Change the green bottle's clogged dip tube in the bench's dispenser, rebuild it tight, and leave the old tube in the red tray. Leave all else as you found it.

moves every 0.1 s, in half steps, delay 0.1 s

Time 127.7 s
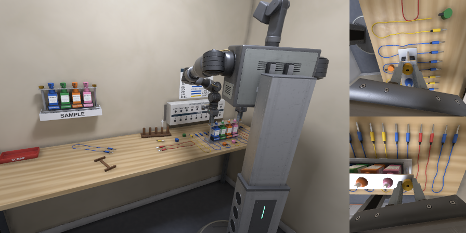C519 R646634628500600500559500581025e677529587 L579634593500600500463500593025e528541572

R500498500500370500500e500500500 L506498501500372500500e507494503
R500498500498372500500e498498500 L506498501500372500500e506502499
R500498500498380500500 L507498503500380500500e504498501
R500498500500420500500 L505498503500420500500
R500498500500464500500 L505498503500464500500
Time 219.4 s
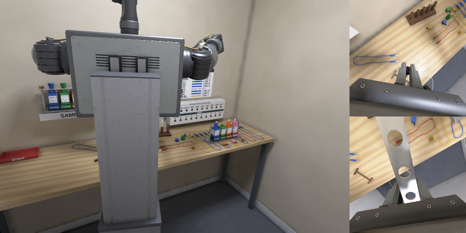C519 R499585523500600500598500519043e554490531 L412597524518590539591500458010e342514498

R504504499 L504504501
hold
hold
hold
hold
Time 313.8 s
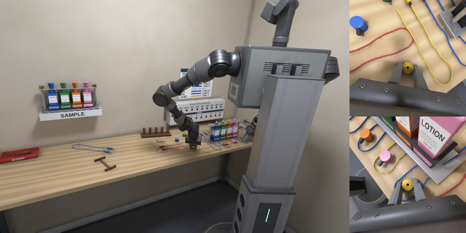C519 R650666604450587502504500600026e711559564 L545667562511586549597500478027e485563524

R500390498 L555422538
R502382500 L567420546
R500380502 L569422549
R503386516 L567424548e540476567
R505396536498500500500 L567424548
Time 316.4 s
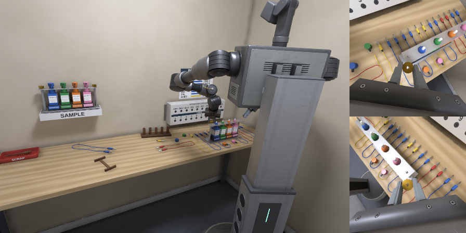C519 R654626628450587502504500600026e710535574 L578626586511586549598500478027e508550557

R474502501 L507502523
R449506502 L511504545
R443512501 L512510549
R462516502 L505514534
R480512500 L503512516
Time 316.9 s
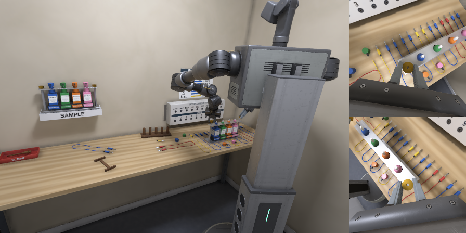C519 R645628628450587502504501600026e703537575 L579628594511586549598500478027e510550558

hold
hold
hold
hold
hold
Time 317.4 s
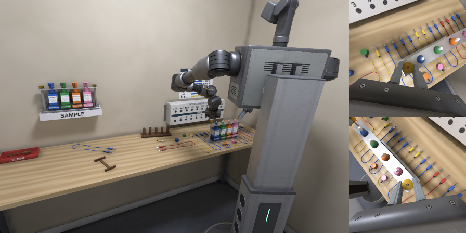C519 R645629628450587502504500600026e702537575 L580628594511586550598500478027e510550557

hold
R500498500 L498498498
hold
hold
hold
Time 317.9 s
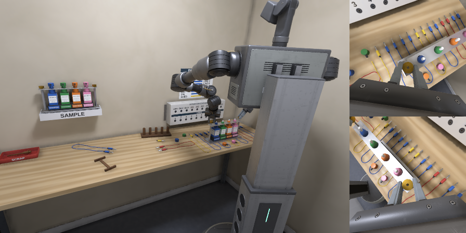C519 R645629628450587502504500600026e702537575 L579628594511586550598500478027e510550557

R498502498 L500502500
R498504498 L500506500
R500510498 L500510500
R502512500 L500514500
R500514500 L500514500
R500514500 L500516500
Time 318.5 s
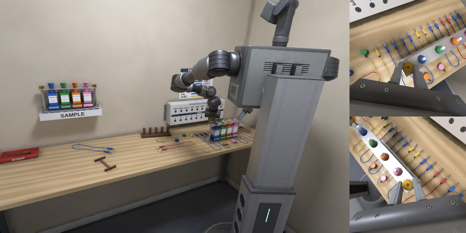C519 R645630628450587502504500600026e701539575 L579630594511586550598500478027e510552557

R500510500 L500510500
hold
hold
R500502498500500500511 L500502500498500500511
hold
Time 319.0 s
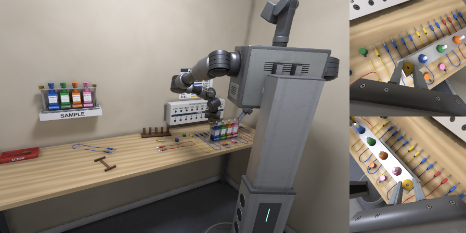C519 R645632628450587502504500600026e700540575 L579632594511586549598500478027e510552556

hold
hold
R500498502502498498500 L500500500498498500500
R502498500501492485500 L500500500486486501500e529488523
R502498500500486471500 L500498500472468504500
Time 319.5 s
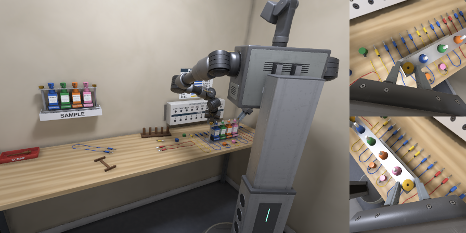C519 R645632628451587502503500600037e699539575 L579632594510587548598500479038e512552558

R502500502499482464500 L498498500464446501500e581478547
R502502502500482461500 L498500498461426500500e586460552
R500502500502482461500 L498502498460406494500e585436554
R500502500505482462500 L498500498461394490500e569426547
R502502498505480462500 L500500498466388483500e534450526
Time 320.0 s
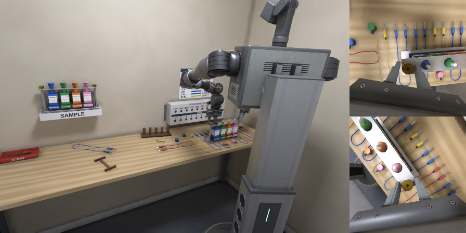C519 R645633628479598498489500599037e678534578 L579633594494598519593499536038e530541570

R502502500505482464500 L500500498471386479500
R498500500505488474500 L500502498484386483500e489502496
L498502498494386491500
L500500500500386498500e496500499
L504500499500386500500e498502498
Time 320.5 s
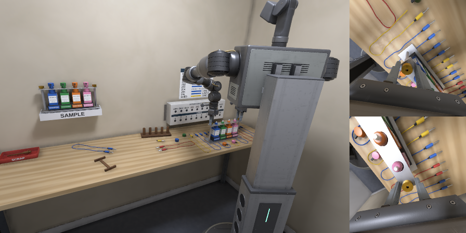C519 R645633628500600500478500598037e667534576 L579633594500600500523500597038e530540570

L504498501500386500500e500494502
L502500498500386500500e500500500
L498500498500386500500e500494502
L498500498500386500500
L500498500500386500500e500498500
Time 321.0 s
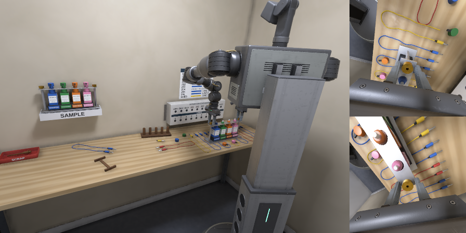C519 R645633628500600500479500598037e667534576 L579633594500600500433500574038e530539570

L500500500500394500500e500494502
L502498500500428500500
L500500500
L500500500500494500500
hold
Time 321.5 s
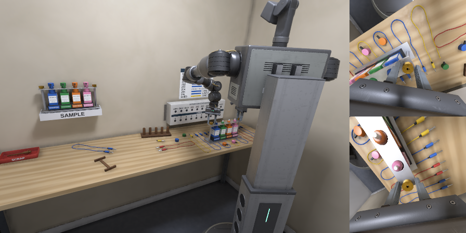C519 R645633628500600500479500598037e667534576 L579633594500600500402500522038e530539570

hold
R502500500500500500463 L500498500500500500462
hold
hold
hold
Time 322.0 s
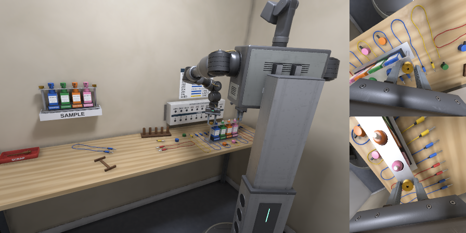C519 R645633628500600500479500598025e667534576 L579633594500600500402500522027e530539570

hold
hold
R498498500500526500500 L498500500500526500500
R498498500500572500500 L498500500500572500500
R498498500500610500500 L498500500500610500500
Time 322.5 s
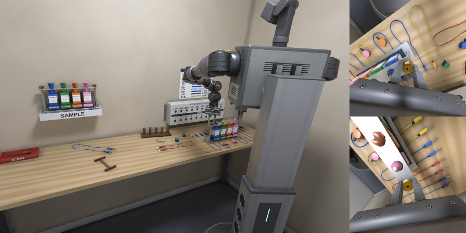C519 R645633628500600500499500600025e666535576 L580633594500600500409500541027e530538570

R498498500500624500500 L498500500500626500500e510470510
R498498500500626500500 L498500500500628500500
R500500498500628500500e478518490 L496500501500628500500
R498500498500630500500e489508494 L496500501500630500500
R498500498500628500500e498502498 L496500503500630500500
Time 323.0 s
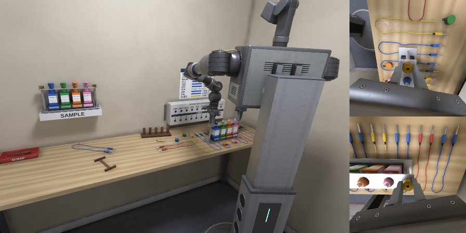C519 R646633628500600500588500548025e662540573 L580633593500600500493500600027e532531573

R498500498500626500500e500500500 L496500503500630500500
R497500496500626500500e500502502 L495500505500628500500
R497500496500628500500e503500504 L495500505500628500500e513478505
R495500497498628500500e502496502 L495500505502630500500
R495500497498626500500e500498500 L497500507502630500500e504494501
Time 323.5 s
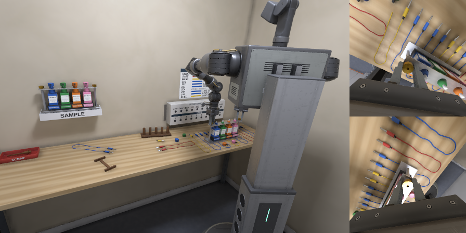C519 R646633628500600501583500445025e662540573 L580633593500600499585500553027e536525574

R495500497498628500500e496500499 L497500507502630500500e500504500
R495500497500628500500e498500498 L497500507502628500500
R494500499500628502500e500500500 L499500506502630500500e500500500
R494500499500626502500e500498500 L499500506502630500500e496506499
R494500499500628502500e498500500 L501500506502630498500
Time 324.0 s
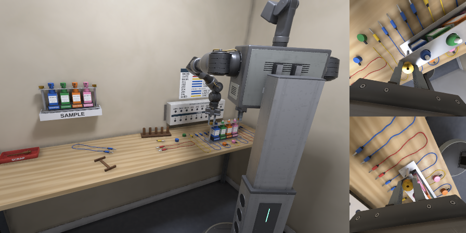C519 R646633628501600500489500401025e661540573 L579633593499600499586500448027e536525574

R494500499500626502500e500498502 L501500506500628498500e498500502
R494500501500628502500e502498502 L501500506500630498500e498502500
R494500501500628502500e502498502 L503500505500630498500e496504501
R494500501500628502500e500500500 L503500505500630498500e500500500
R494500501500626500500e498498500 L503500504500628498500
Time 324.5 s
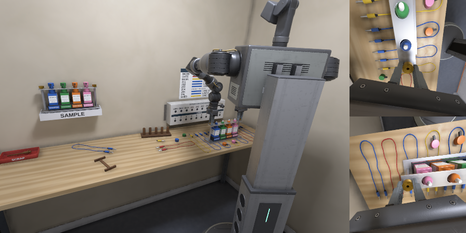C519 R646633628500600500407500464025e661540573 L579633593499600500494500400027e536525575

R495500503500626500500e498498498 L503500504500630498500
R496500503502602500500e491504498 L502500502500604498500e513482503
R496500503502556500500 L502500502500556500500
hold
hold
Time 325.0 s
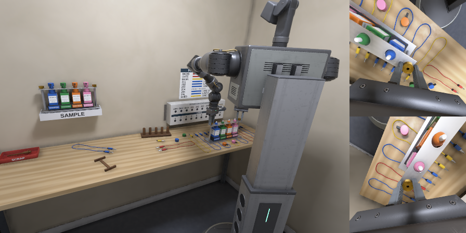C519 R646633628500600499405500531025e660541573 L579633594500600500432500427027e538522575

hold
R496498503500498500513 L502500502500500500511
hold
hold
hold
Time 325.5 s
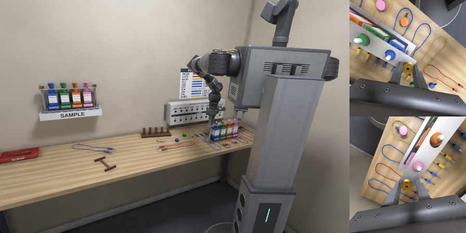C519 R645633628500600499405500531038e659541573 L579633594500600501432500427038e538522575

hold
R502500500
R502500500500474500500 L500500498500474500500
R500500500500428500500e524488507 L498500498500428500500
R500500500500390500500e533480512 L498500500500390500500
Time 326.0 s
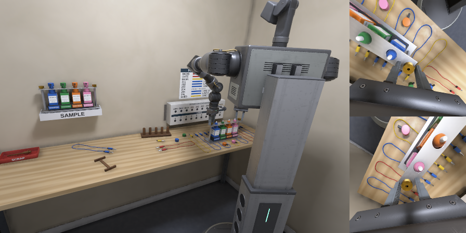C519 R645633628500600500401500511038e661540573 L579633594500600500448500414038e537523575

R500500498500374500500 L500500500500374498500
R502500500500372500500 L502500500500372500500
R500500498500372500500 L500500498500372500500
R500500498500372500500e507488505 L500500498500372500500
R500500498500374500500e502500502 L500500500500374500500
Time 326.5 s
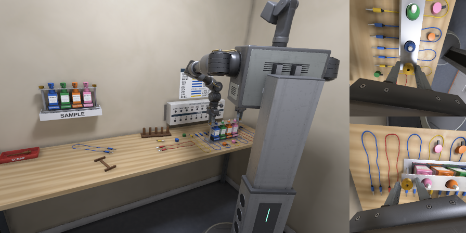C519 R645633628501600500444500417038e666534576 L579633594500600500551500414038e532531573

R500500500500374500500e500504500 L500500500500374500500
R500500500498372500500e498502498 L502500500500372500500
R502500500498370500500e500500500 L500500500500370502500
R500498500500370500500e502500500 L500502498500372502500
R500498500500372500500e504498501 L500500500500372500500e498516492
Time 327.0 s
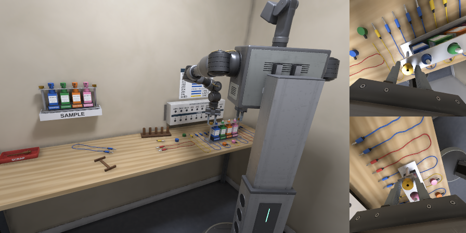C519 R645633628500600500548500412038e667535576 L579633594500600500600500505038e530538570

R500500500500372500500e502498500 L500500500500372500500e497506496
R500500498500370500500e500500500 L500500500500370500500e500502502
R500500500500372500500e502500500 L500500498500372500500e500502500
R500500500500372500500e500500500 L502500498500372500500e500496502
R500500500500372500500e500500500 L502500498500372500500
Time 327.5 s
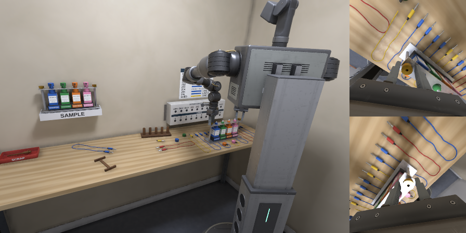C519 R645633628500600500600500501038e667534576 L579633594500600500541500591038e529539570

R498498500500372500500e500500500 L500498500500372500500e504498499
R500500500500372500500e500500500 L500500500500372500500e502502500
R500500500500372500500e500500500 L500498502500372500500e503494504
R500500500500372500500e500500500 L500500498500372500500
R500500500500372500500e500500500 L500500500500372500500e502498502
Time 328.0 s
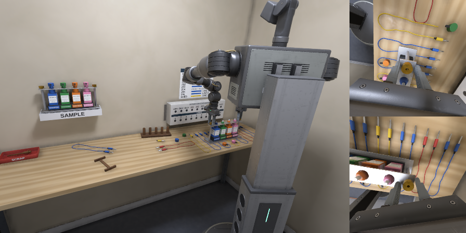C519 R645633628500600500545500589038e667534576 L579633594500600500439500579038e529540570

R500500500498372500500e498500498 L500500498500370500500
R500500498498396500500e500498498 L500498502500396500500
R500498500500444500500 L500500498500444500500
hold
hold
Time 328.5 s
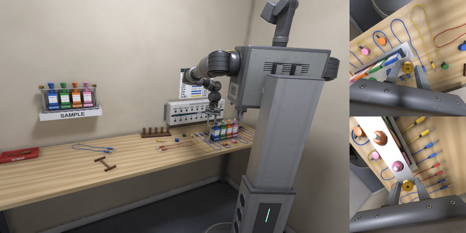C519 R645633628500600500478500598038e667534576 L579633594500600500402500522038e529541569

hold
hold
hold
L502500500
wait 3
R500500500500500500462 L500498500500500500462
hold
hold
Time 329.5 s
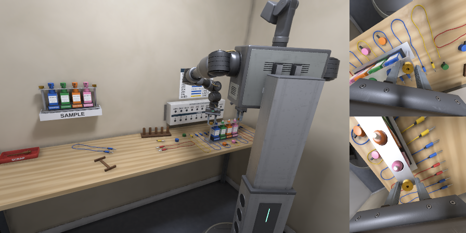C519 R645633628500600500479500598035e666534576 L579633594500600500402500522038e529541569

hold
R500500500
hold
R500500500500526500500 L500500500500526500500
R500500500500572500500 L500500500500572500500
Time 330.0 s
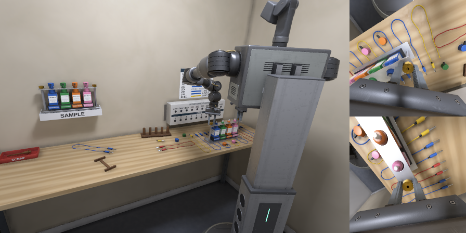C519 R645633628500600500480500598026e666534576 L579633594500600500403500523027e529541569

R500500500500610500500 L500500500500610500500e508474511
R500500500500626500500 L500500500500626500500
R500500500500628500500 L500500500500630500500
R500500498500628500500e484516491 L498500500500628500500e512470510
R500500498500628500500e495506497 L498500500500628500500
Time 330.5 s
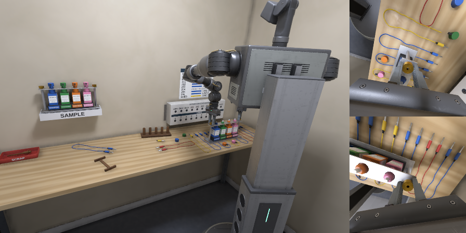C519 R645633628500600500567500574026e662540574 L580633594500600500462500592027e531534572

R499500496500628500500e500502500 L498500502500628500500
R497500496500628500500e498502498 L498500502500630500500
R497500496500628500500e498502498 L496500503500628500500
R497500496498626500500e498500500 L497500505502626500500
R495500497498626500500e500496502 L499500504502626500500
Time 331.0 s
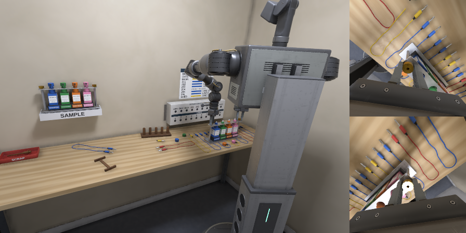C519 R646633628500600501597500474026e661540573 L580633593500600499564500577027e534527574

R495500497498628500500e502498502 L499500504502628500500e513484502
R495500497500628500500e500500500 L499500506502628500500e502500500
R493500497500628500500e493502497 L499500506502630500500e502502498
R493500497500626502500e500500500 L501500506502628500500e502500500
R493500497500628502500e500498500 L503500504500630500500e500502500
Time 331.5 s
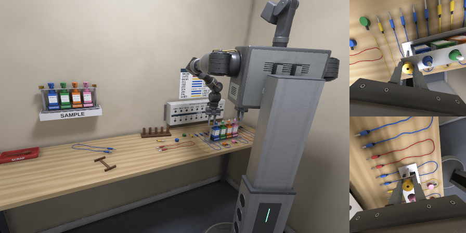C519 R646633628501600500522500402026e661540573 L579633593500600500598500479025e536525575

R494500499500628502500e498500500 L500500502500628500500
R494500499500628502500e496502499 L500500502500628498500e500500500
R492500502500626502500e498500498 L500500502500628500500e498504498
R494500501500628502500e502498502 L500500502500628500500
R494500501500628502500e502498502 L500500502500630498500e498500502
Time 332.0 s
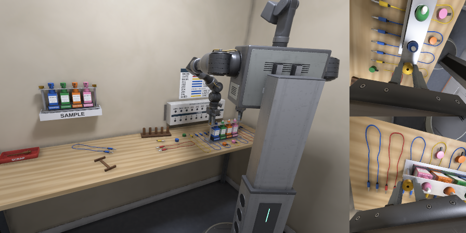C519 R646633628501600499424500435026e661540573 L579633593499600500526500403025e536524575

R495500503502628500500e500500500 L500500502500628500500e497504496
R495500503500628500500e496502499 L500500502500628500500e499504496
R496500503502600500500 L500500502500602498500
R496500503502556500500 L500500502500558500500
hold
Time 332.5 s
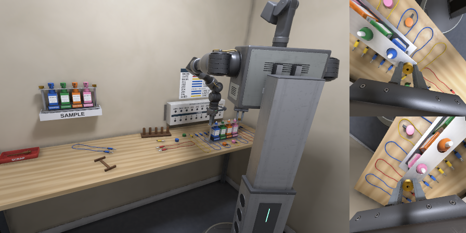C519 R646633627500600500404501527026e660541573 L579633593500600500434500425025e537524575

hold
hold
R496500503500498500511 L500500502500498500513
hold
hold
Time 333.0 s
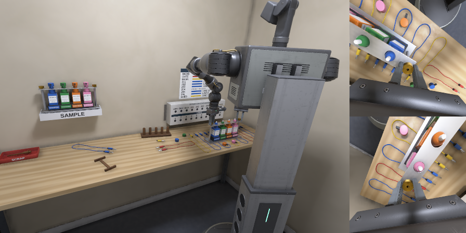C519 R646633627500600499405501531026e659541573 L580633593500600500432500427029e537524575

hold
hold
L500500500
R502498500500474500500 L500500500500474500500
R502498500500428502500e522490508 L500500500500428500500
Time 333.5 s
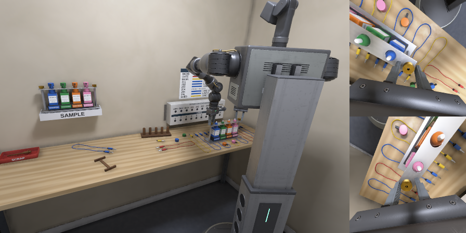C519 R645633628500600500404501529037e660541573 L579633594500600500433500426038e537524575

R502500502500390502500 L500500500500390500500
R500500500500374500500 L500500500500374500500
R500500500500370498500 L500500498500372500500
R500500498500370500500 L500500498500372500500
R500500498500372500500 L500500498500372500500
